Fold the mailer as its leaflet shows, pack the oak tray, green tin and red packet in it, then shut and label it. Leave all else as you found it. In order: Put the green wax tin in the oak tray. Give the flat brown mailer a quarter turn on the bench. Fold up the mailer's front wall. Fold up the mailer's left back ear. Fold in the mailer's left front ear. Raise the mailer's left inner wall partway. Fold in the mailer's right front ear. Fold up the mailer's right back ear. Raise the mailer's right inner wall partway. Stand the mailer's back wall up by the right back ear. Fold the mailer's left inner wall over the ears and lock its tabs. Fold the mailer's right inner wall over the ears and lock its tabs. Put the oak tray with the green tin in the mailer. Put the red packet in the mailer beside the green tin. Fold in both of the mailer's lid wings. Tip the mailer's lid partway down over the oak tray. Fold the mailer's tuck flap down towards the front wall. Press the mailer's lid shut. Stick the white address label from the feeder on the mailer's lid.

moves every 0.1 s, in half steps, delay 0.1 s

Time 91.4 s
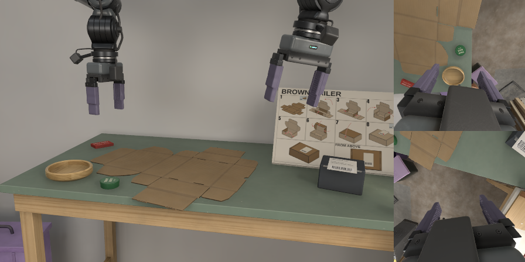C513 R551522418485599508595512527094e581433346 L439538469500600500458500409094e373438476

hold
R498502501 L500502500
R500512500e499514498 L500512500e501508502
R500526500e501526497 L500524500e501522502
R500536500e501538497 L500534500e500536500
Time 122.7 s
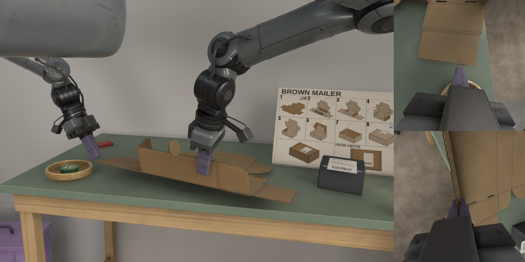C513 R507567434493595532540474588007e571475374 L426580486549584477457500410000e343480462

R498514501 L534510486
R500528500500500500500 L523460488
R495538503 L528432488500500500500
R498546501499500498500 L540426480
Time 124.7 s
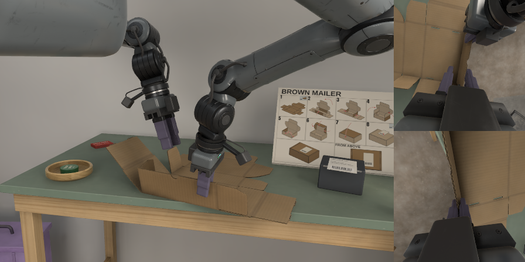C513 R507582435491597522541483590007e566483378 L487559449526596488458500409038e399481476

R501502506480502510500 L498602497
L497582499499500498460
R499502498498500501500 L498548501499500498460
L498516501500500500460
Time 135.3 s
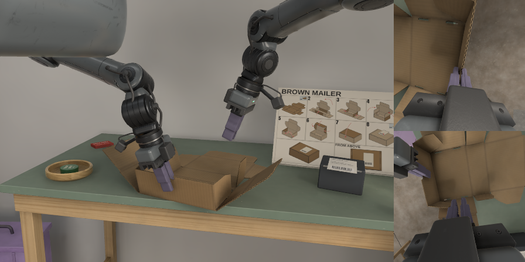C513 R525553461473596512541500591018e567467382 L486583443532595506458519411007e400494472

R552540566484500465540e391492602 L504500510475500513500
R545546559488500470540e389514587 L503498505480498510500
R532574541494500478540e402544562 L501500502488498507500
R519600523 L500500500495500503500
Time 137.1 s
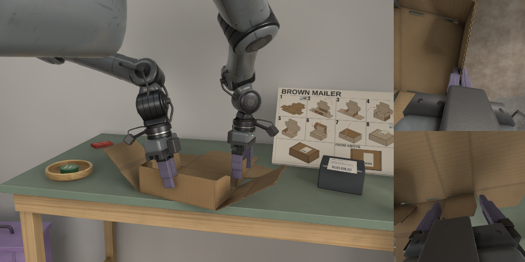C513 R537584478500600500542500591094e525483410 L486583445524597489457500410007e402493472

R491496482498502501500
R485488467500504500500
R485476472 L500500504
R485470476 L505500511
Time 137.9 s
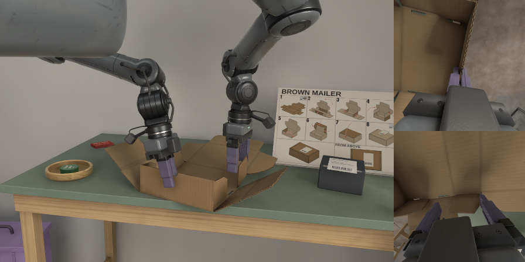C513 R532576470501600502543498590094e543475404 L486583446523596486454498411007e402492472

R480488468 L505500520
R480492468498500501496 L502500518
R480498463 L501500513
R481504462498500501479 L500500507
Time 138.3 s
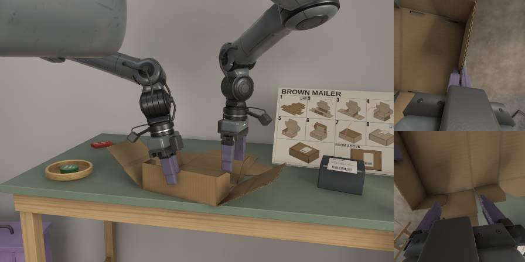C513 R528573464500600501543499590094e549473400 L488583451524597488457500410007e403492472

R486510469
R488514477 L501500502
R494514487
hold
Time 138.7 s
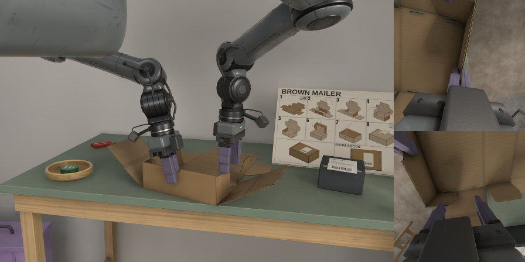C513 R525574457500600500543500590072e553473397 L488583452523597488456500410007e403491473

hold
hold
hold
R515484512517498508460
R535458535532496518460
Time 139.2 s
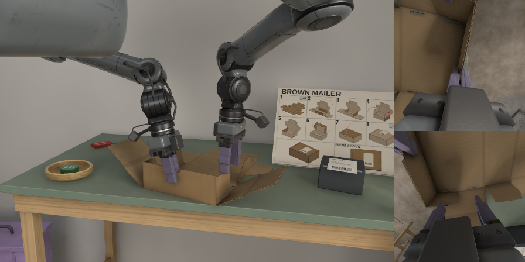C513 R525573457498600501543500590072e553473396 L488583452523597488456500410007e403491473

R565464561537496522460
R576492578534498521500e532510460
R576518578533498520460e514526480
R569538566529498517460e500540488
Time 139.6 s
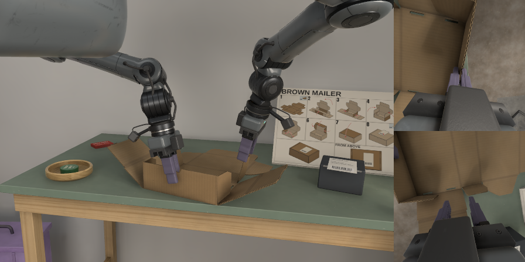C513 R539569471483595527543483589038e564473385 L488583452524597489457500410007e403491473

R545558538518498510467
R512566516
R484542512503500501500
R466510516
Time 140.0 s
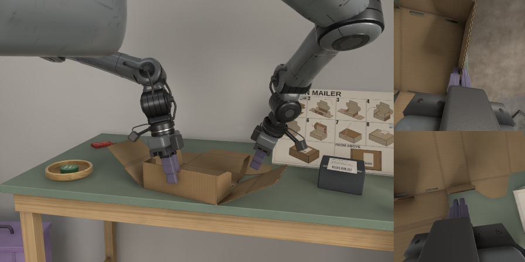C513 R546580478476590536543476587000e561482386 L488583452524597489457500410007e403491473

R456496524
R452502529
R452514532
R450526533
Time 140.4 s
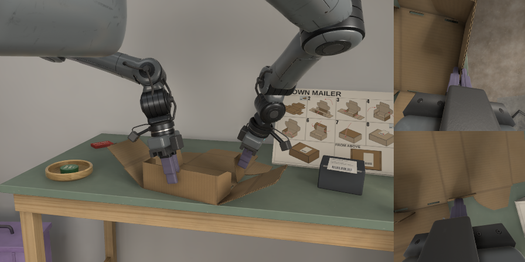C513 R536581484476590537543476587000e556484390 L488583452524597489457500410007e403491473

R438538533
R433536532499500498540
R458478519490504487540
R498416501483508475540e493428530
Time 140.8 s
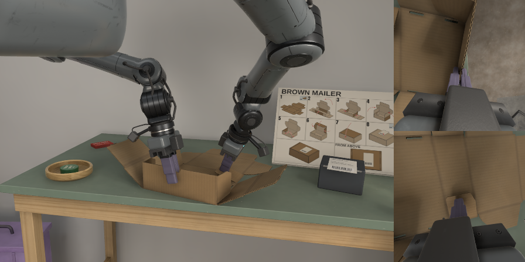C513 R523587490477591535543477587000e544489398 L488583452524597489457500410007e403491473

R541396487478508469540
R565418472475508466540
R569486467479508473540
R564550470484506482540
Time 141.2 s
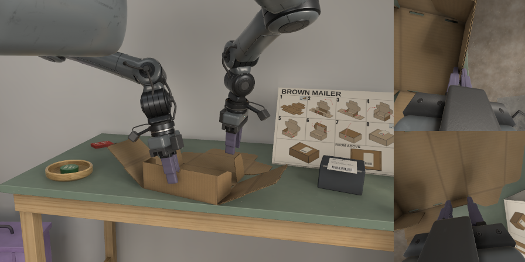C513 R532569487501598521543480588045e542474404 L488583452524597489457500410007e403491472

R540584478491502489540
R514584492498500497527
R502550499
hold
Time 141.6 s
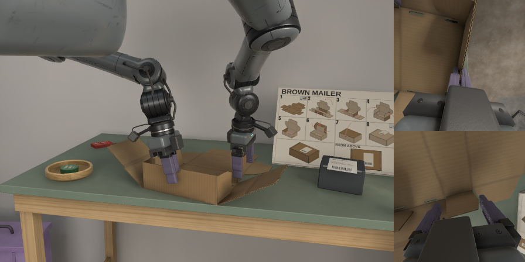C513 R539585484507599516544483588094e535482407 L488583452524597489457500410007e403491472

hold
hold
R494498494500498500500 L500504500
R487494487 L500508500
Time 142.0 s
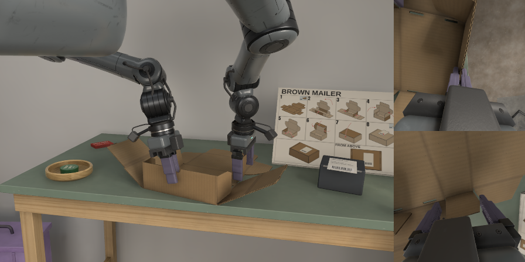C513 R539585484507598516543483588094e534484407 L488583452524597489457500410007e403491472

R487482480498498501500
R484474470494498501500
R479468459490500504500
R478466453487500506500
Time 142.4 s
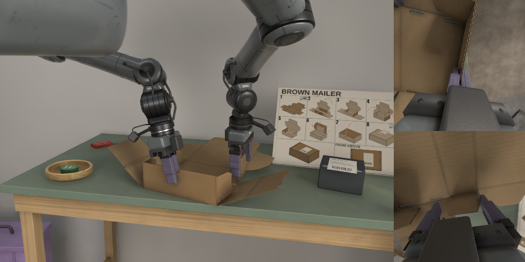C513 R536580480507599515542484589094e540480404 L488583452523597488456500410007e403491472

R484482463e518480491
R490498480e504490500
hold
hold
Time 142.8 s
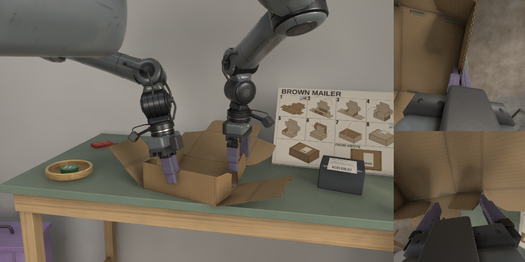C513 R534576475505599511543487589094e545475402 L487583452523597488455500410007e403491472

R487498475493502504500
R479488459490506506500
R479488450487504506500
R477492446487500506500
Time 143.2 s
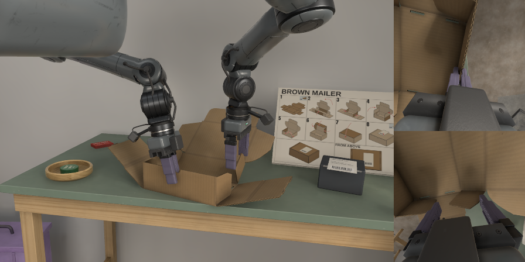C513 R531573471504600509545491589094e547474401 L487583452523597488455500410007e403491472

R475500445487500506500
R477506446487500506495
R479514450490500506500
R481520453493500504480
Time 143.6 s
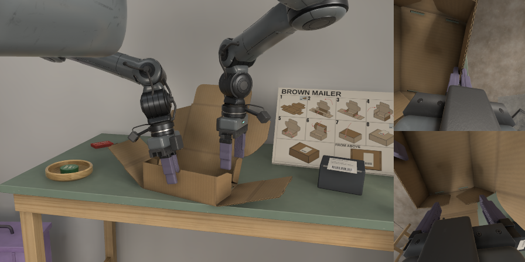C513 R527571461501600503545497589094e552473398 L487583452523597488455500411007e403491472

R486524462
R489524474
R494516487
R498516492
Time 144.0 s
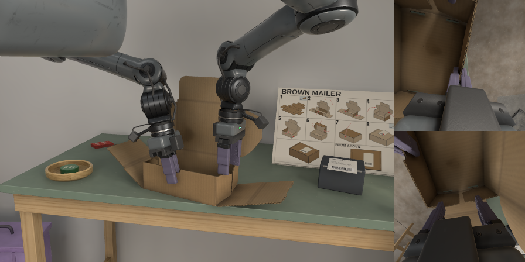C513 R524574455500600501545499589074e554475395 L488583452523597488455499410007e403491472

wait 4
L500506500500496500521
hold
hold
hold
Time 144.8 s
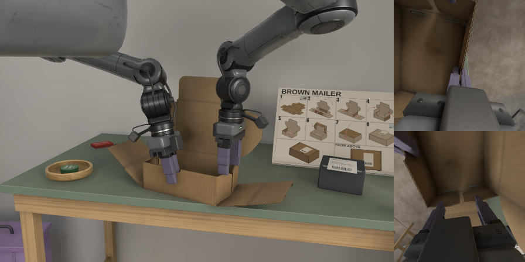C513 R524574455500600501545499589074e554475395 L488583452523597488455500410007e403491472

hold
hold
L498472497498488504500
L495424499494468509500
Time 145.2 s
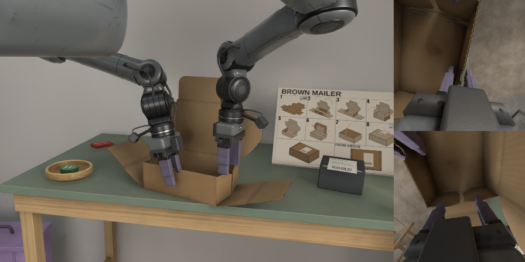C513 R524574455500600501545500589074e554475395 L488584452523597488457500410028e403492472

L479406520488454512532e483456518
L451426546484448512500e455458518
L429452564483448510500
L418472573485452509500
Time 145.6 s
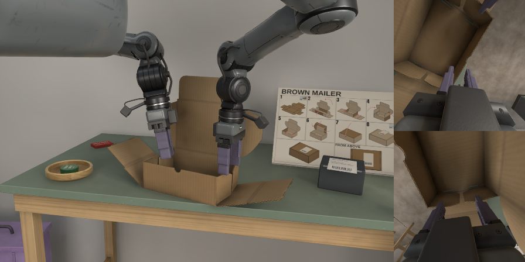C513 R524574455500600501545500589074e554475395 L480565459520597487492488401028e398484476

L415482580484454508500
L415486580484454505500
L415486580483454503500e426466498
L417486579483454503500e434464496
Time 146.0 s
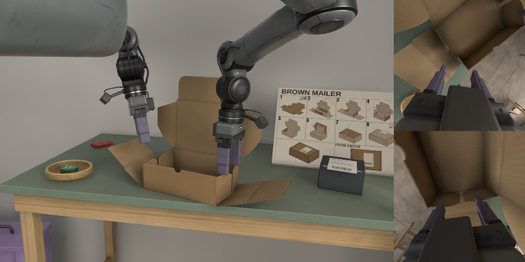C513 R524574455500600501545500589074e554475395 L462561477520596482529477407060e380481476

L415492580484454500500e434480489
L416510573483452499500
L412528568483452499500
L413544560484454496500
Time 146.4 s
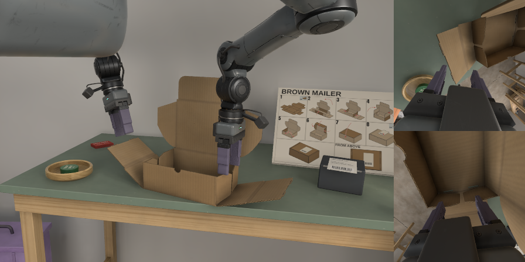C513 R524574455500600500545500589074e554475395 L443561495528594478560465428060e365476474

L424560549485454495500
L443574537487456494500
L484582512485466488500
L536582483486484481500
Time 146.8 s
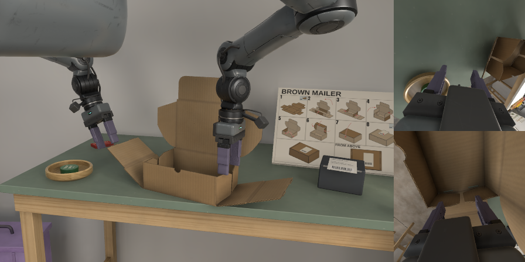C513 R524574455500600500545500589074e554475395 L430573505538590478577456453060e357482469

L575544461486498473500
L590472452486500469500
L594430450485500467500
L602434445485500467500
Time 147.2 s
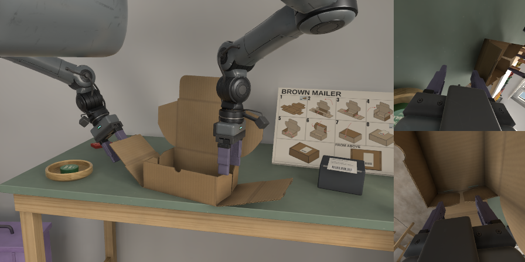C513 R524574455500600500545500589074e554475395 L446577497558576470568435466060e360490468

L607452441487500475500
L604466444494500487500
L588484453500500500500e537512508
L565506465504500507500e539508509
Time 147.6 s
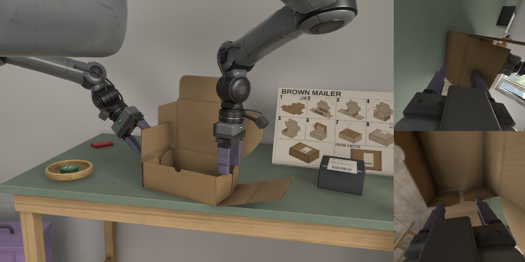C513 R525574455500600500545500589074e554475395 L468568485568564466557423471060e363495467

L545520477515500517500
L531526486529500532500
L524530493542496545500
L518534498550494551500
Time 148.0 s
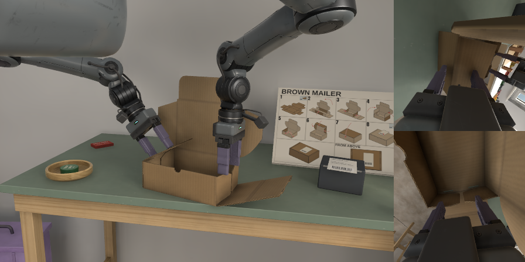C513 R524574455500600500545500589074e554475395 L478572481555580477570440461060e371495469

L512540504555490548500
L506544510556488541500e589500507
L504546510550488532500
L502548511543490521500
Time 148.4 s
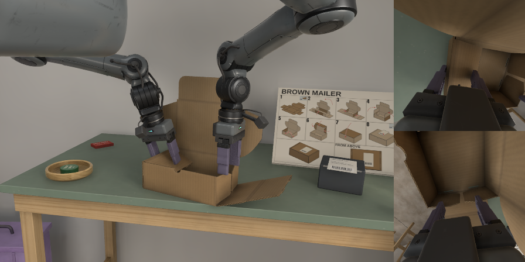C513 R524574455499600500545500589074e554475395 L481579482529595512585480452060e388495472

L496544509534492510460
L487530510523496503460
L478516511512500500460
L474508511504500500500
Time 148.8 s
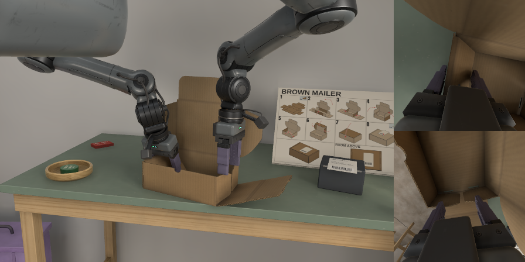C513 R524574455499600500545500589074e554475395 L481587485520591537589499455060e396498470

L476504510
L477502509500500500460
L481500507501500502465
L484504508
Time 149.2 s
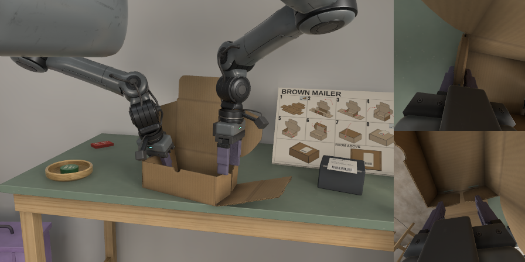C513 R524573455499600500546500589074e554475395 L477587487522590538589498454019e391498471

L499502498
hold
hold
L502514499
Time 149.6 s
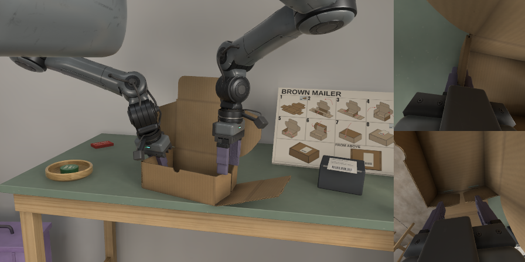C513 R524573456499600501546500589074e554475395 L476588487520590539589500455013e391498471

L502524499500500500510e506502499
L501530497500500500504
L501536497
L501540497
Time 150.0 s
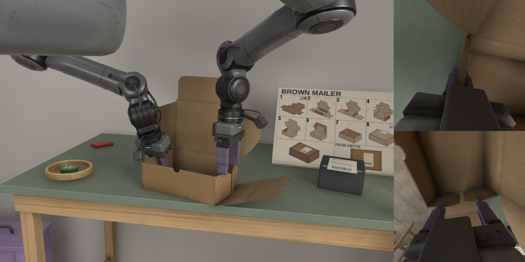C513 R524573456499600500546500589074e554475395 L476588487520590539589500454013e391497471

L501542497
hold
hold
hold
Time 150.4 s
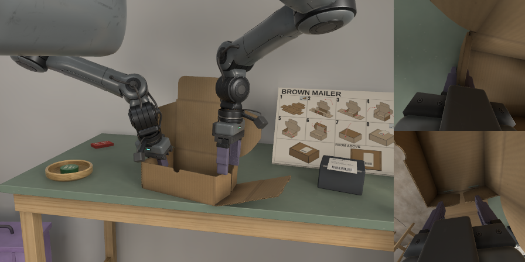C513 R524573456499600500546500589074e554475395 L476590487520591537589499454017e392498470

R514480484496530500486 L500516500504498500483
R531452474493558504500e528468481 L501504502
R557456467494568506500e541452468 L503500501505500497500
R579482456494570506500e550466451
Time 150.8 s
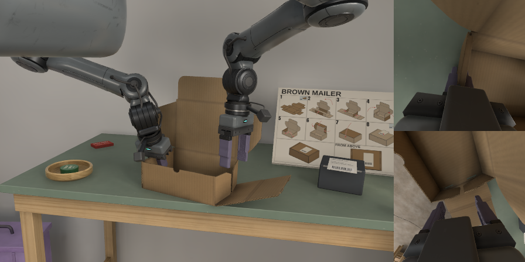C513 R529567452497600498569504572066e557472393 L476589487519591537589500454013e392498471

R591498449494570509500e554490432
R595502449496568509500
R595510451496568509500
R595520456498568508500
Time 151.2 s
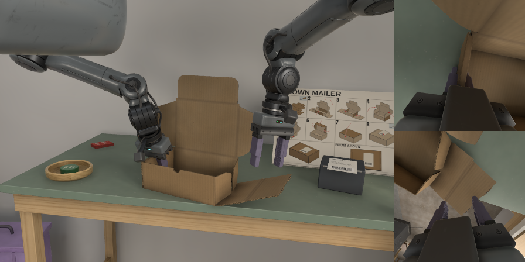C513 R549566441489599498596511526060e569469379 L476589487520590538589499454013e391498470

R592528462501568509500
R588536467501568509500
R568550477501564509500
R539564490504556510500e504534472
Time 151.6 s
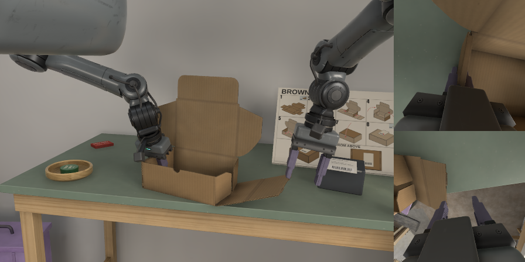C513 R569573433483598505595518474060e576474364 L476589487520590538589499455013e391498470

R486572511508534516500
R437558534513510525500
R409496546522500540500
R402432551530500557500
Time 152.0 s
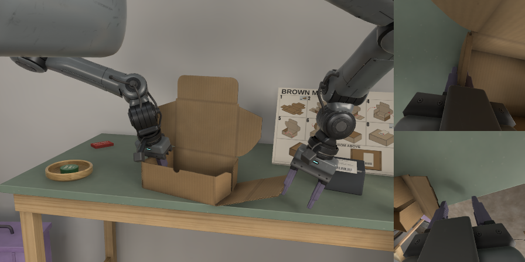C513 R565586436472595514584531456058e574483362 L476589487520590538589500455013e391498471

R378420561533498562500
R372438562530498557500
R373458561519498535500
R394472553507500512500
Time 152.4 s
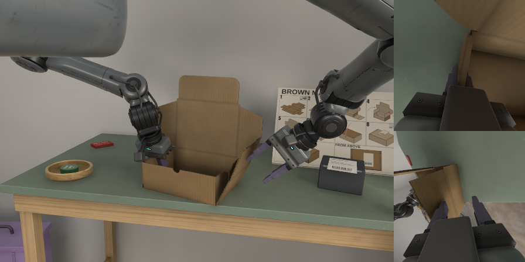C513 R538570450434567534559575469060e574489357 L476589487520590538589499455013e391498471

R420494542501500497500
R445514529494500487500
R463522520492502467500e488490538
R474526518491502447500e488478545
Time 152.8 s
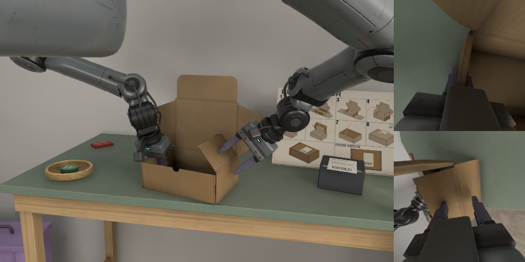C513 R523569458435568534561573469059e570493363 L476589487521590538589499455013e391498471

R486530516490504434500e480476559
R494536513490508426500e467482572
R502542511496510428500e456492574
R506546510503512435500e450504568
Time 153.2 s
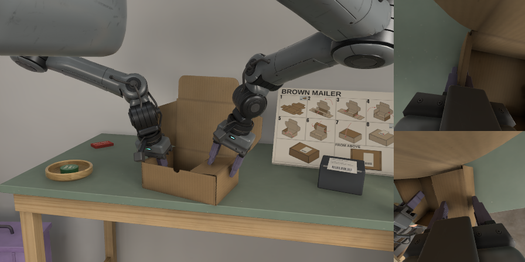C513 R519576462481593530587530461060e566489376 L476589487520590538589500455013e391498470

R508546509507512446500
R509546506510510459460
R514536501510506475460
R520520495511502487460
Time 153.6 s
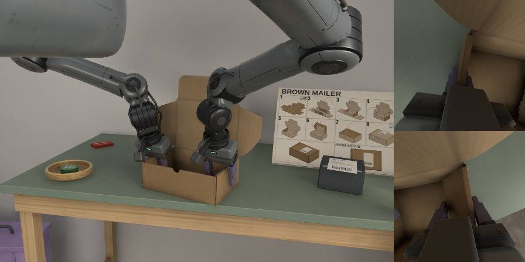C513 R520585464515593535589503455060e556492387 L476589487520590538589499455013e391498471

R524510490
R523504488502500499460
R522500489500500500460
R522500489499500498490
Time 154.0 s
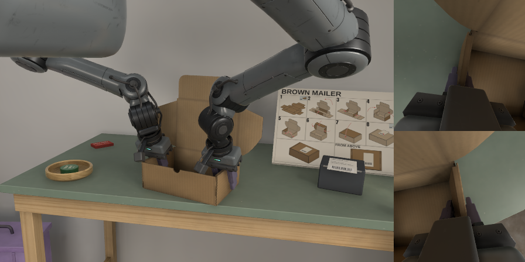C513 R524588462519590540589501454027e557493384 L476589487520590538589499454013e391498471

R512502493498500497490
R505500497498500497490
R500500500499500498493
R500500500500500500494
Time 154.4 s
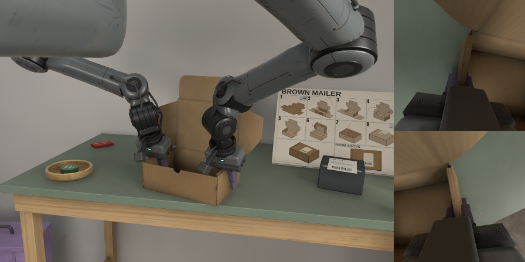C513 R526588461520590539589500454013e559493383 L476589487520590538589499455013e392498470

R500500500500500500494
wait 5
R500512500
R500522500500500500510
R502528499502500499504
R501532497
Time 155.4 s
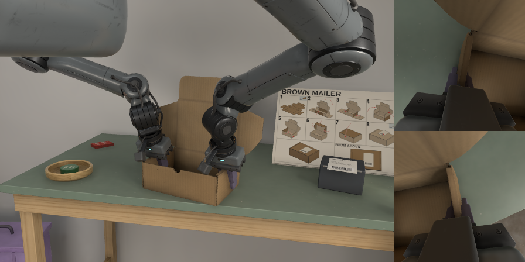C513 R526588462519590539589500455013e558493383 L476589487519591537589499455013e392498470

R501536497e490512504
R501536497e491508505
R502532496e494510501
Re494514499
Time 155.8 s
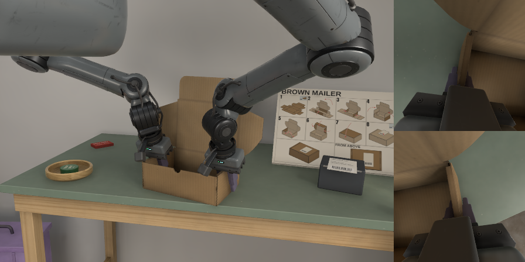C513 R526589462519590538589501455017e558493384 L476590487519591537589499455013e392498470

R503530498
hold
hold
R503512498505500497513 L497498502506500499517
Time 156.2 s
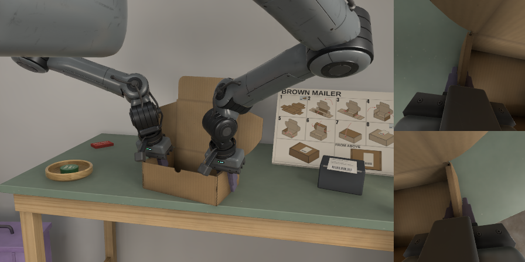C513 R526590462519591537589501455017e558493384 L476590487519591537589499455013e392498470

R503498498 L497496502
R503496501
R500492500503500498500 L498492501503502498500
R498462497497500502500 L497460499497502502500
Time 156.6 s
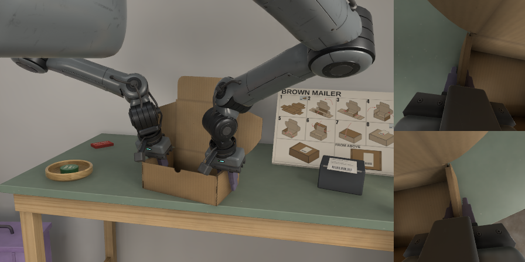C513 R526589461519590538589500454021e558493384 L476589487519590538589500455023e392498470

R496428493490500506500 L497428495490500506500e507466515
R499412494487500506500 L499410494487500506500e510456517
R496412493485500507500 L498410492485500507500e513452518
R493422493485500507500 L495422491486500508500e519444519
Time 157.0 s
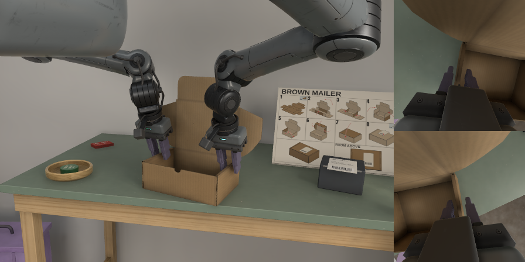C513 R526575460517593533589500454030e561487384 L476576486517593532589499454030e392492473

R496436493489500505500 L499436494488500507500e519436519
R498464497 L498462497
R499490498497500502500
hold
